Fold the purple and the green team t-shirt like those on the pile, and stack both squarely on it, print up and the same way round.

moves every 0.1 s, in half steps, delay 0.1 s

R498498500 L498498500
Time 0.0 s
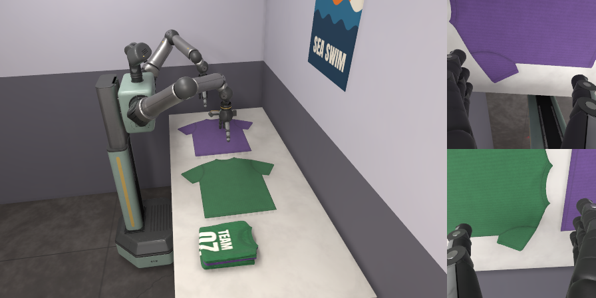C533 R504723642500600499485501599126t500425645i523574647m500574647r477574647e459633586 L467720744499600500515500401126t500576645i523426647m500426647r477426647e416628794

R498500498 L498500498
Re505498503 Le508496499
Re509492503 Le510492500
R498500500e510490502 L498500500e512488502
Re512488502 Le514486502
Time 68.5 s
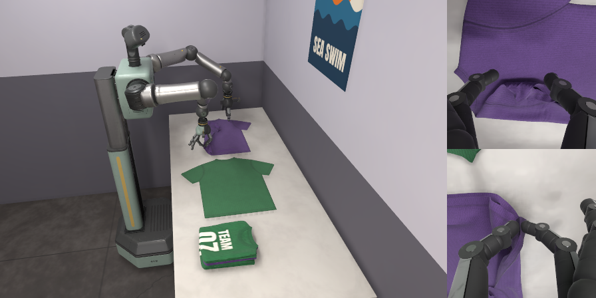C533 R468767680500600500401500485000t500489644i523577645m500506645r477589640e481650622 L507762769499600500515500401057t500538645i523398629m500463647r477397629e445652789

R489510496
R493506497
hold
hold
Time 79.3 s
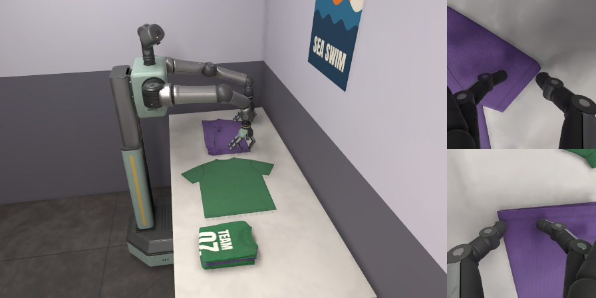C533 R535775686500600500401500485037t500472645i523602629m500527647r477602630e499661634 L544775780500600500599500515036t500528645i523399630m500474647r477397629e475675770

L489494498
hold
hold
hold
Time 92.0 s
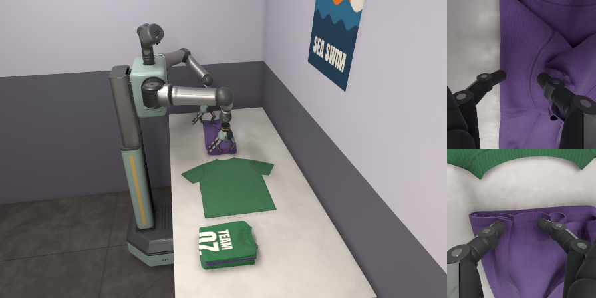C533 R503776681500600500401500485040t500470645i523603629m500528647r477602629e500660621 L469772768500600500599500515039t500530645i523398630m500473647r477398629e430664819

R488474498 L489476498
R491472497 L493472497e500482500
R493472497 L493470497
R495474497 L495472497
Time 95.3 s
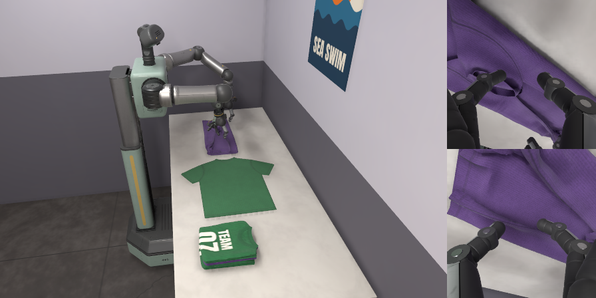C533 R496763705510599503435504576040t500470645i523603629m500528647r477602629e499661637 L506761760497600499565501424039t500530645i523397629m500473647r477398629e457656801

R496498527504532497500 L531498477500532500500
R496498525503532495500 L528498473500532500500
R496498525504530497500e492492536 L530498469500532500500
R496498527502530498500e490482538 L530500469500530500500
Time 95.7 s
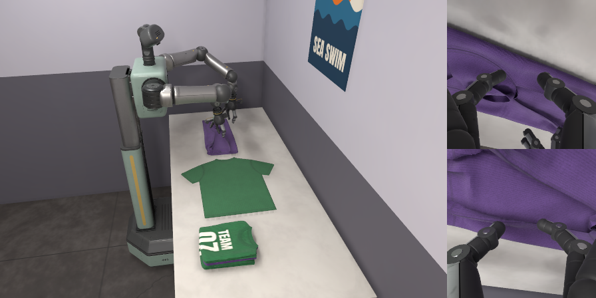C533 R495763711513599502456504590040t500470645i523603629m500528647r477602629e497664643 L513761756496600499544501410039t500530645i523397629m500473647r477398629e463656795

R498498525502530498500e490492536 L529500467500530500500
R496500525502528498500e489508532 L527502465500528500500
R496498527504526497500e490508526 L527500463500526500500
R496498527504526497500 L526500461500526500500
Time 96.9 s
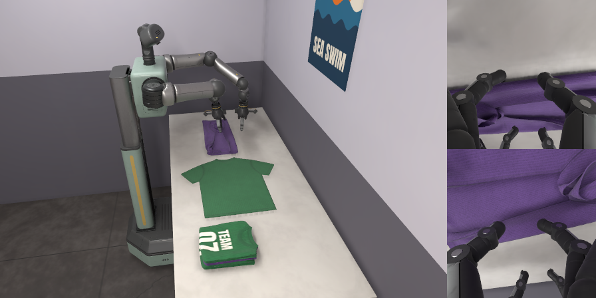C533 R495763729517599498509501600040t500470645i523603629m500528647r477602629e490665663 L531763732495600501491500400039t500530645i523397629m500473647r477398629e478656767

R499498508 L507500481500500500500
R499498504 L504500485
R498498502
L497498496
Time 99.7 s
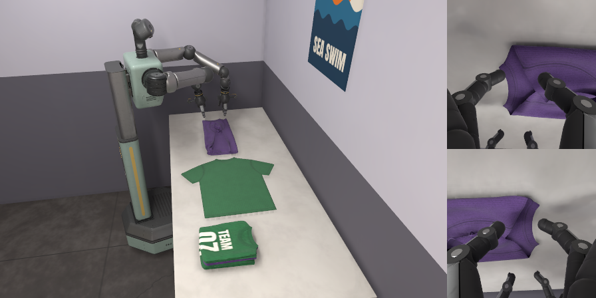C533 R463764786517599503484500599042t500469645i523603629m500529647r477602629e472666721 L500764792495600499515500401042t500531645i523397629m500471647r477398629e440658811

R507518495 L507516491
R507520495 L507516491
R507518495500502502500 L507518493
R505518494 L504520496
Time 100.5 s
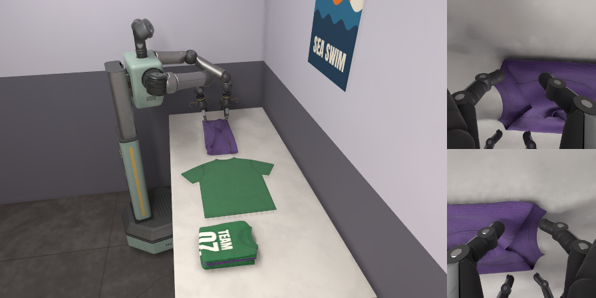C533 R465773785515599502485500599043t500469645i523603629m500529647r477602629e472671720 L503773790495600499515500401043t500531645i523397629m500471647r477398629e443664805

R502514498 L500514496
R500508498 L498508496
R498502498
L496500500
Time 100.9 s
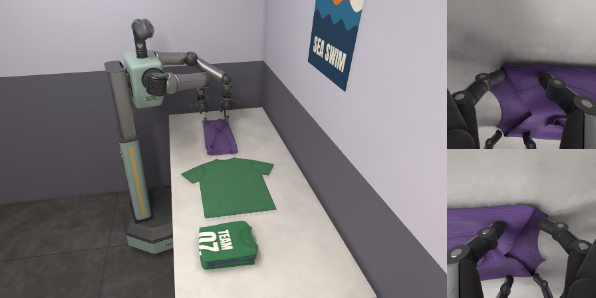C533 R466776785514599502485500599043t500469645i523603629m500529647r477602629e472673719 L504776790495600499514500401043t500531645i523397629m500471647r477398629e443666803

hold
hold
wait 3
L496496500
hold
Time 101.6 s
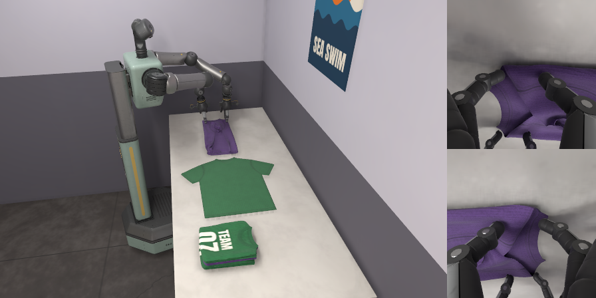C533 R466776785514599503485500599043t500469645i523603629m500529647r477602629e472673719 L503776790495600499514500401043t500531645i523397629m500471647r477398629e443667803

L496498498
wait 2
L498498498
R498500498 L498500498
R498502498 L498502498
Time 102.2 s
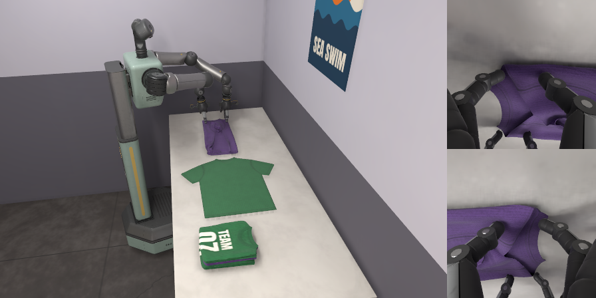C533 R466776785514599503485500599043t500469645i523603629m500529647r477602629e472673719 L503776790495600499515500401043t500531645i523397629m500471647r477398629e443666804

R500504498 L496502498
L496502498
R498502498 L498504498
R498502498 L498504498
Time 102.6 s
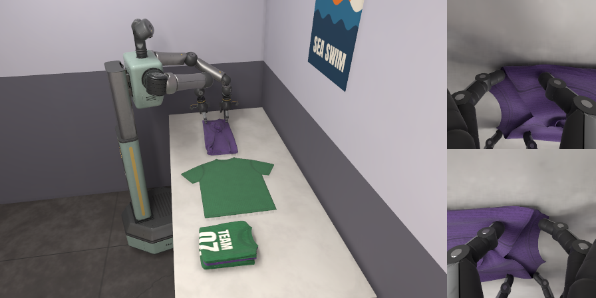C533 R466777785514599503485500599043t500469645i523603629m500529647r477602629e472674720 L503777790495600499515500401043t500531645i523397629m500471647r477398629e443667804

R500504496 L498502498
L496502500
R500502498 L496504498
R500502498 L498504498
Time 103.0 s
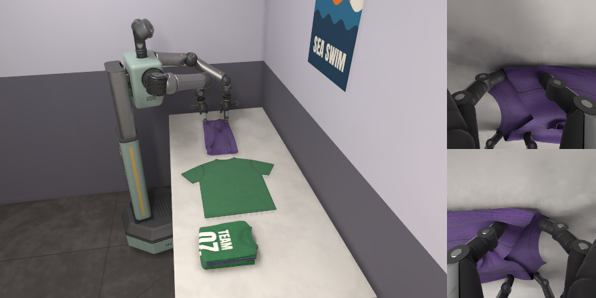C533 R466778785514599503485500599042t500469645i523603629m500529647r477602629e472674719 L503778790495600499515500401043t500531645i523397629m500471647r477398629e443668803

R498502498
Rm500499500 Lm500501500
R500502496t500501500m500497499 L496504498t500499500m500502499
R501504494t500504499i500498502m500492498r500498502 L496504496t500496499i500501501m500508498r500501501
R501502494t500508499i500495504m500487497r500496504 L499504494t500493499i500504504m500512497r500506505
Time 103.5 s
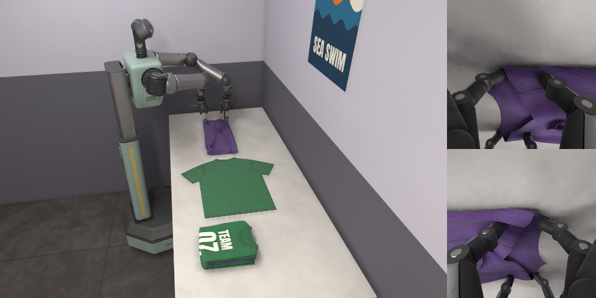C533 R466778785514599502485500599042t500470645i523603629m500529647r477602629e472675720 L503778790495600499514499401041t500531645i523397629m500471647r477398629e443668803

R501502492t500509499i500492507m500487497r500494505 L499502494t500491499i500508506m500513497
Rt500508499m500490498r500494505 L497502494t500492499i500508506m500510498r500506505
R499502494t500508498i500494505m500492498r500494505 L496504496t500492499i500506505m500508498r500506505
R499502494t500507499i500493505m500494499r500494505 L498504496t500493499i500507504m500507499r500507505
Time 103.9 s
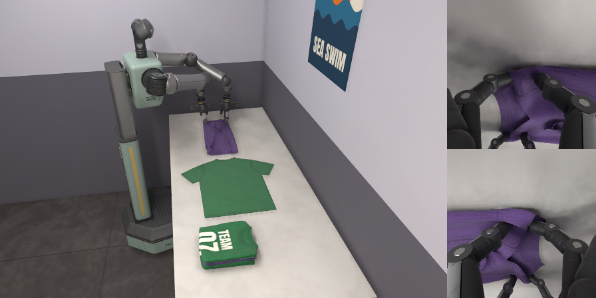C533 R466778784514599502485500599022t500477644i523597634m500516644r477597633e472675719 L503778789495600499514499401023t500524644i523404635m500484644r477403634e444668802

R499502494t500507499i500494504m500494499r500493505 L498502496t500493499i500507504m500506499r500507505
R499502492r500493505 L497502494t500494499i500507504m500505499r500506504
R499502492t500505499i500496503m500495499 L497504494t500494499i500507504m500505499r500506504
R499502494t500505500i500495503r500496503 L499504494i500507504r500505503
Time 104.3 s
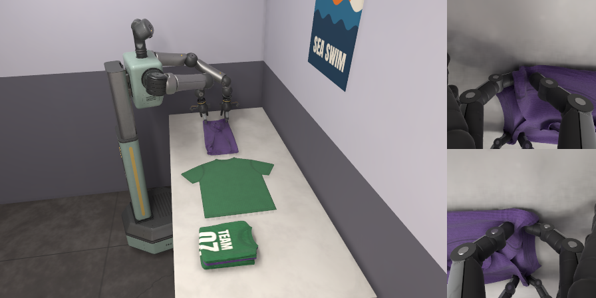C533 R466778783514599502485500599009t500483642i523590639m500510643r477590639e473675718 L503778788495600499515499401011t500518643i523412640m500489643r477410639e444668802

R499502494m500496499r500498501 L499502494t500495499i500507504m500505499
R499502494t500504500i500499500m500496499 L497504494i500507503
R499502494t500504500i500499501m500495499r500501499 L497504494t500496500m500505499r500502501
R499504492i500498501 L497502492t500496500r500502501
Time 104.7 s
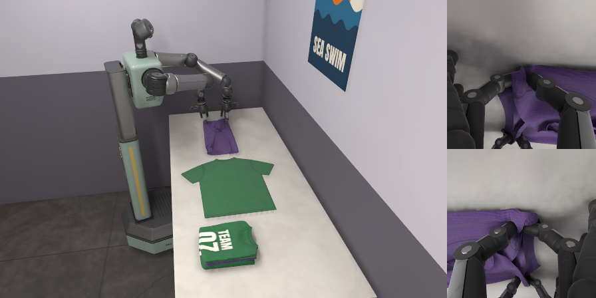C533 R467778782514599502485500599004t500487642i523585642m500508643r477585642e474675717 L504779787495600499515500401007t500515642i523419644m500491643r477415642e444669801

R499502492t500503500m500495499 L499502492m500506498r500502501
R499502492t500503499i500501499m500494498 L499504492t500497500r500502501
R499504494t500503499i500499500 Lt500497500m500507498r500502501
Rt500503499i500498501m500493498
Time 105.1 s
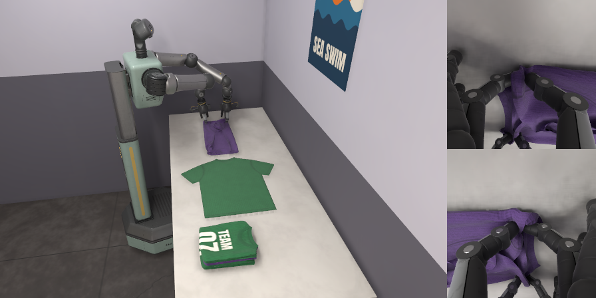C533 R467778781514599503485499599002t500489642i523583643m500508644r477584643e475675716 L504779786495600499515500401005t500513642i523423645m500490644r477417643e444669800

Lt500497500r500502501
Ri500497501 Lm500508497
Lt500496499
hold
Ri500497501 Lr500501500
Lm500509497
Lr500501500
R499500494 L496502496r500502501
R499496492 L497496494502500500500
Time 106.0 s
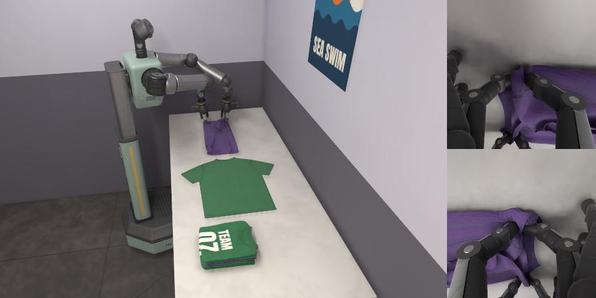C533 R467778781514599503485499599001t500489642i523578645m500508644r477584643e475675716 L504778786495600499514500401004t500512643i523423645m500491644r477421644e444669800

R497488490t500504499 L499490490
R497480486502500500500 L499482486502500500500
R500474482 L500474482t500495499
R500470478502500500500t500505499m500493498 L500468478502500500500m500508497
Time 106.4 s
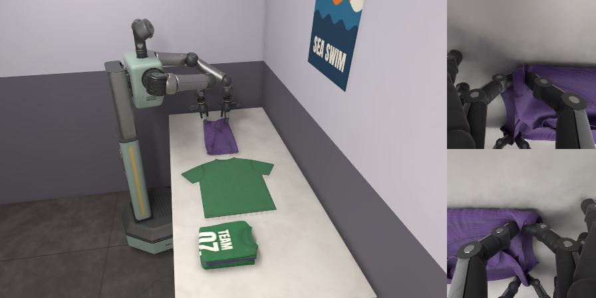C533 R467776779514599503485499599001t500489643i523578645m500507644r477584643e477674714 L504776784495600500514501401002t500512643i523423645m500492644r477422645e445667800

R501468474 L500466476
R501468474502500502500m500493497e520472480 L500466476502500500500
R503468474t500506498m500492496e520458480 L503466474504500500500t500494498m500508497
R503468472502500500500e520464476 L501468470
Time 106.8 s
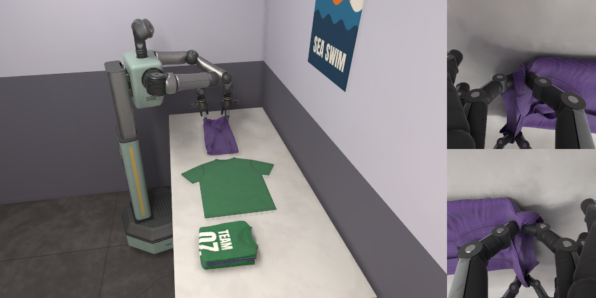C533 R467769774513599505485497599001t500489643i523578645m500507645r477584643e482669709 L505769779495600502515503401002t500512644i523423645m500493644r477422645e446663799

R503468470e519472476 L501468470502500500500
R503470470 L503468472m500509497
R503470472502500502500 L503472472502500502500
R503470472 L501470470504500502500m500509496
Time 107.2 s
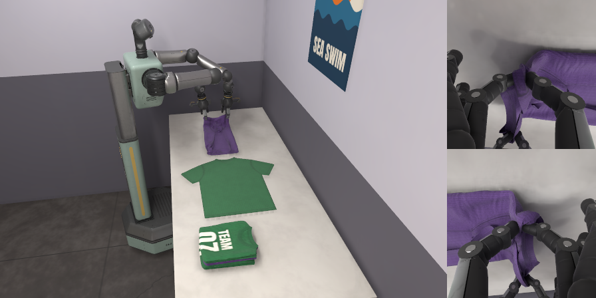C533 R468762768513599506485496599001t500489643i523578645m500507645r477584643e486662704 L506762773494600503515504401001t500512644i523423645m500493645r477422645e447659796

R503470472502500500500e515474473 L501468470t500493498m500509496
R501470472502500500500 L501470470502500500500
R501470470502500500500e511462475 L501470472
R503470470e511462473 L501470472502500500500t500493497m500510496
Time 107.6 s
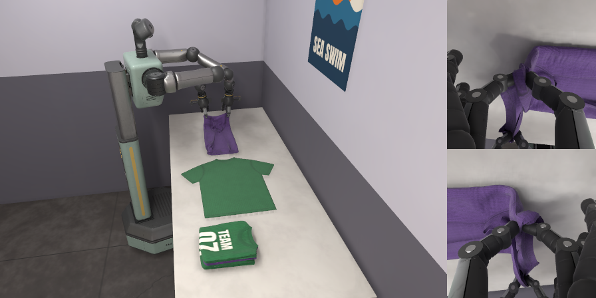C533 R469756762512599508485494599001t500489643i523578645m500507645r477584643e489657697 L507756767493600505515506401001t500512644i523423645m500493645r477422645e448655790

R503470470502500500500 L501470472
R503470472 L501470470502500500500e506474462
R503476474 L501474474502500500500
R500480480 L500480480502500500500
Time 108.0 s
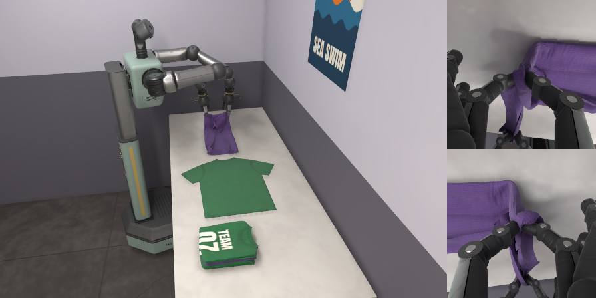C533 R470750756512599509485493599001t500489643i523578645m500507645r477584643e492650691 L508750761493600507515508401001t500512644i523423645m500493645r477422645e449651785

R500484484502500500500 L499486486
R499488490 L499488490
R499494494 L499492494
hold
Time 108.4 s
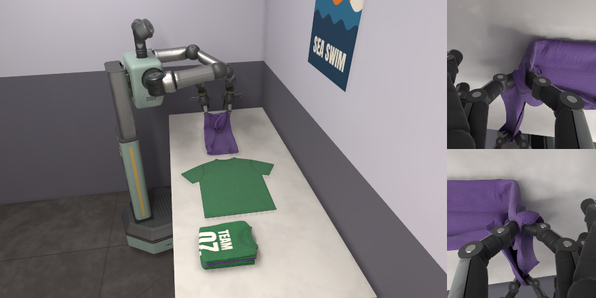C533 R470747753512599510485492599001t500489643i523578645m500507645r477584643e493648686 L508747758493599508515509401001t500512644i523423645m500493645r477422645e450649781

hold
hold
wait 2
R496498504 L496498502
hold
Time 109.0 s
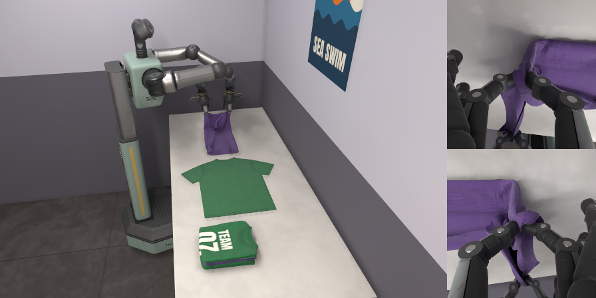C533 R470747753512599510485492599001t500489643i523578645m500507645r477584643e493648686 L508747758493599508515509401001t500512644i523423645m500493645r477422645e450649781

hold
hold
L498500502502500500500
hold
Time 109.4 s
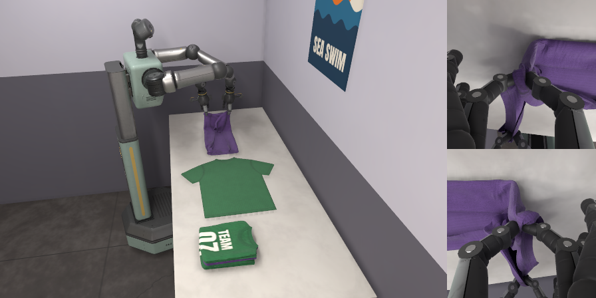C533 R470747753512599510485492599001t500489643i523578645m500507645r477584643e493648687 L508747758493599508515509401001t500512644i523423645m500493645r477422645e450649782

L496498500
hold
hold
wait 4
R498498502 L496498504 B500499500
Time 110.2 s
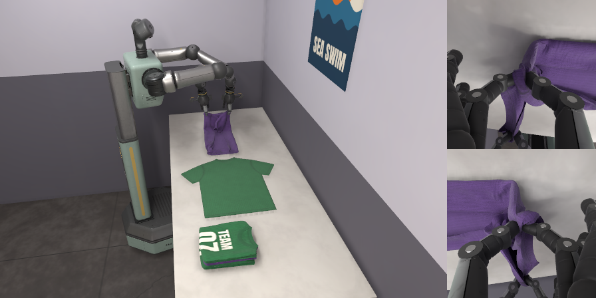C533 R470747753512599510485492599001t500489643i523578645m500507645r477585643e493648687 L508747758493599508515509402001t500512644i523423645m500493645r477422645e450649781

R497498506 L495498506 B499497500
R495500510 L495498510 B499495500
R493500511 L495498512 B499494500
R495498514 L495498514 B499493500
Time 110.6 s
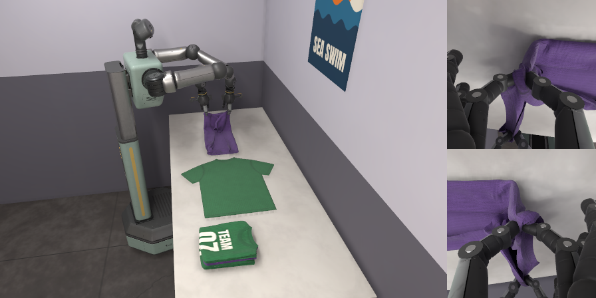C533 R470747753512599510485492599001t500489643i523578645m500507645r477585643e493648687 L508747758493599508515509402001t500512644i523423645m500493645r477422645e450649781

R494498520 L492500519 B498491500
R492498521 L492498521 B498489500
R492498521 L492496523 B498488500
R492498523 L492498523 B498487500
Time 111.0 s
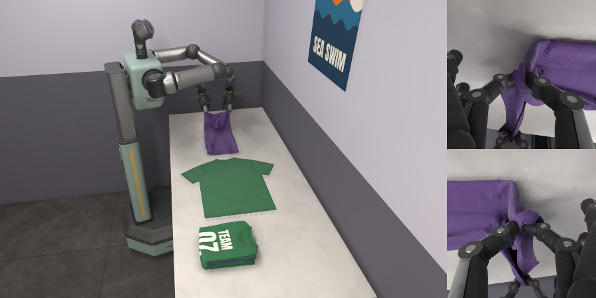C533 R470747754512599510485492599001t500489643i523578645m500507645r477585643e492648687 L508747759493599508515509402001t500512644i523423645m500493645r477422645e450648781

R491498525 L491500527 B497486500
R491498531 L491498531 B497485500
R491498529 L491496529 B497485500
R491498531 L491498531 B497484500
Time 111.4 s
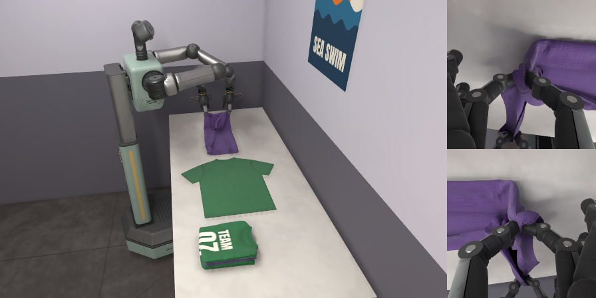C533 R470747753512599510485492599001t500489643i523578645m500507645r477585643e492649686 L508747759493599508515509402001t500512644i523423645m500493645r477422645e450647780

R491498531 L489500531 B497484500
R491498531 L489498531 B497483500
R491498529 L491498531 B497484500
R491498527 L491498527 B497485500
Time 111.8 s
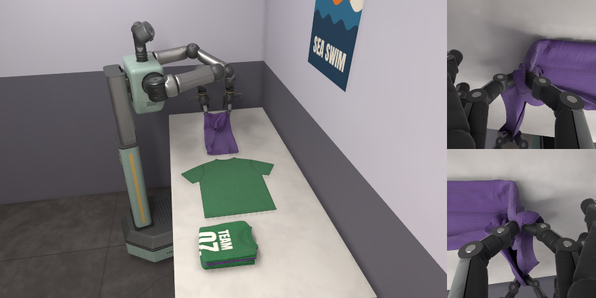C533 R470747753512599510485492599001t500489643i523578645m500507645r477585643e490650685 L508747759493599508515509402001t500512644i523423645m500493645r477422645e450646779

R491500527 L491498527 B498485499
R491500529 L491498529 B498485500
R491498525e486496521 L493498525 B498487500
R492498521 L494498521 B497488500
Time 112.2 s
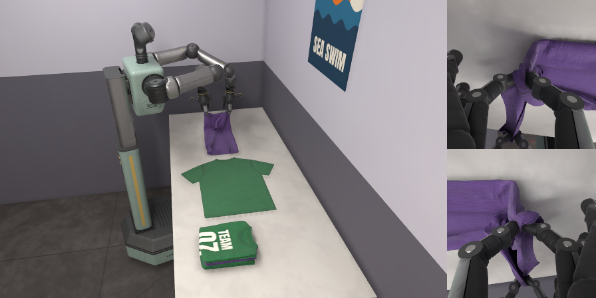C533 R470747753512599510485492599001t500489643i523578645m500507645r477585643e489650684 L508747759493599508515509402001t500512644i523423645m500493645r477422645e450646777

R492498519 L492498521 B498489500
R494498518 L492498517 B498491500
R494498516 L495498514 B499492500
R497498512 L495498512 B499493500
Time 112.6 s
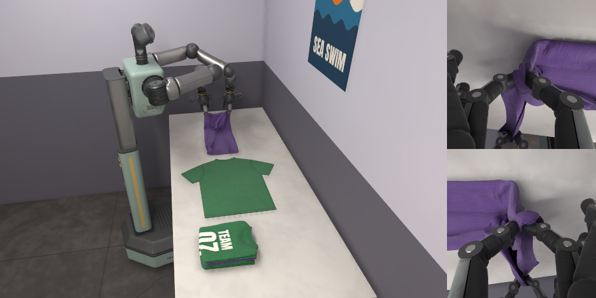C533 R470747753512599510485492599001t500489643i523578645m500507645r477585643e487650683 L508747758493599508515509401001t500512644i523423645m500493645r477422645e449645775

R495498508 L497498510 B499495500
R498498504 L497498506 B499497500
hold
hold
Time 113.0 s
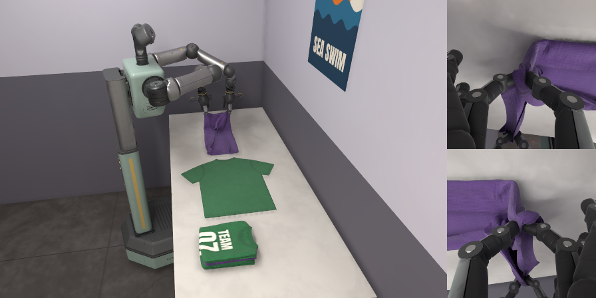C533 R470747753512599510485492599001t500489643i523578645m500507645r477585643e486650682 L508747758493599508515509402001t500512644i523423645m500493645r477422645e449645774

hold
hold
hold
hold
B498495500
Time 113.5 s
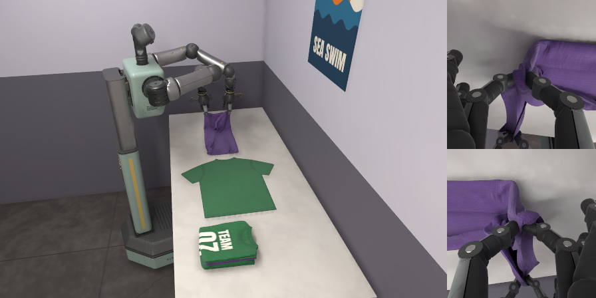C533 R470747753512599510485492599001t500489643i523578645m500507645r477585643e486650682 L508747759493599508515509402001t500512644i523423645m500493645r477422645e449645774

B495483500
B491468500
B488455500
B485448500
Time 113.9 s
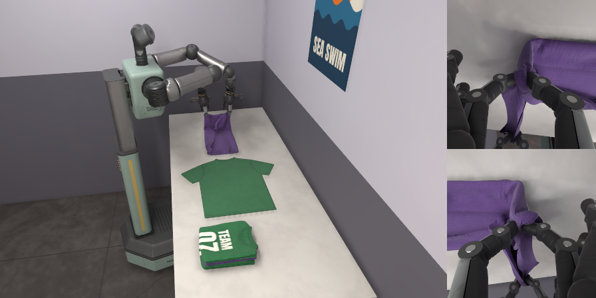C533 R471747748512599509485493599001t500489643i523578645m500507645r477585643e487650675 L508748753493599507515508401001t500512644i523423645m500493645r477422645e450645767

B485447500
B486450500
B488459501
B491471501
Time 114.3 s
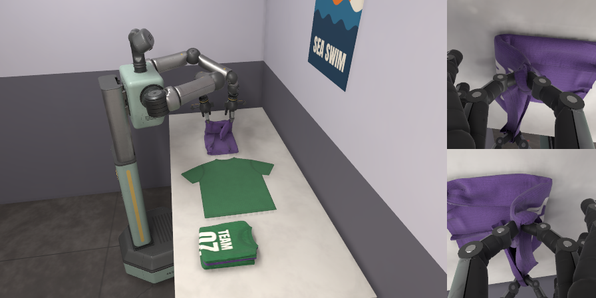C533 R475747721512599511485491598001t500489643i523578645m500507645r477585643e490650652 L512747726493599509514510402001t500512644i523423645m500493645r477422645e453645744

B496486500
hold
hold
hold
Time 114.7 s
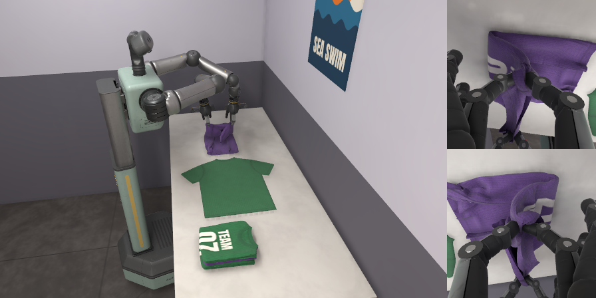C533 R475747714512599510485491599001t500489643i523578645m500507645r477585643e491650644 L513747719493599509515510402001t500512644i523423645m500493645r477422645e454645736

hold
hold
hold
hold
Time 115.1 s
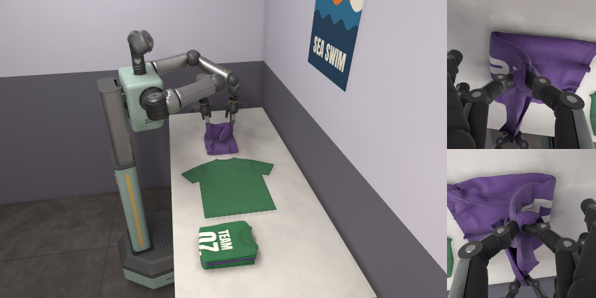C533 R475747715512599510485492599001t500489643i523578645m500507645r477585643e491650644 L513747720493599508515509402001t500512644i523423645m500493645r477422645e454645736

hold
hold
hold
hold
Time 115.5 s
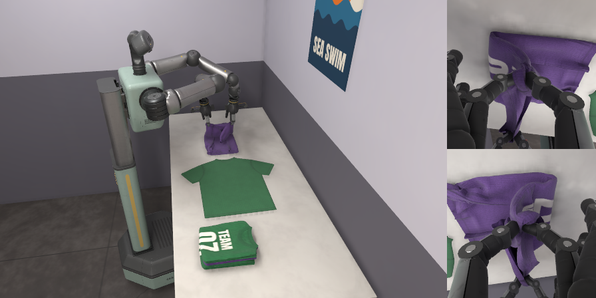C533 R475747715512599510485492599001t500489643i523578645m500507645r477585643e491650644 L513747720493599508515509402001t500512644i523423645m500493645r477422645e454645736

R499500494 L499500494
R499504490502500498500 L499502490
R499508486 L499508486502500500500
R500512482 L500512482
